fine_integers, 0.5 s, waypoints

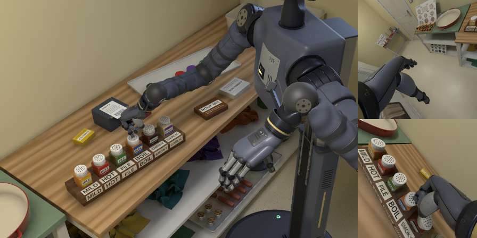R 550 -222 122, 4 0 -100, 83 -55 3, 0, tips 21 44 80, 18 43 123, 6 44 74, -10 40 66, -23 39 59. L 369 440 464, 0 0 -100, -100 0 0, 96, tips 15 12 123, 21 -106 124, 4 -106 125, -13 -107 122, -28 -104 102. Base. Camera 692 1163 1238, -18 -77 -61, -96 28 -6
54957,-22154,12208,27553,14759,557,0,2088,4433,8007,1812,4296,12263,607,4369,7444,-996,4001,6595,-2250,3860,5930,36934,44039,46377,-22182,22214,-57,9600,1503,1200,12308,2111,-10566,12423,400,-10620,12530,-1255,-10690,12154,-2815,-10437,10222,0,0,0

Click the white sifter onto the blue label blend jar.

53238,-22698,13208,27642,14962,-35,0,2151,4506,8023,1711,4997,12463,605,4369,7436,-999,3999,6659,-2196,3853,6017,37335,43976,46248,-22208,22235,-18,9600,1504,1200,12308,2111,-10566,12423,400,-10620,12530,-1255,-10690,12154,-2815,-10437,10222,-12,0,12
